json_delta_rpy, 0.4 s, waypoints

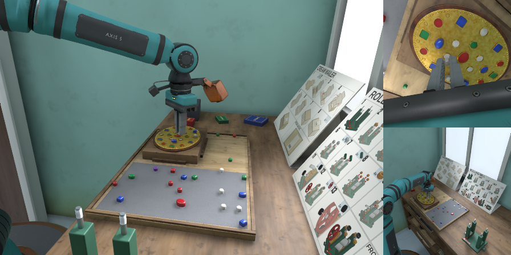R 423 469 87, 0 0 -100, -91 41 0, 10. Camera 858 -190 389, -48 80 -35, 86 52 1

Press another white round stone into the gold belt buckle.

{"arm": {"position": {"x": -0.1, "y": 0.8, "z": -14.0}, "rotation": {"roll": 0.3, "pitch": -0.2, "yaw": 0.5}, "grip": 0.00}}
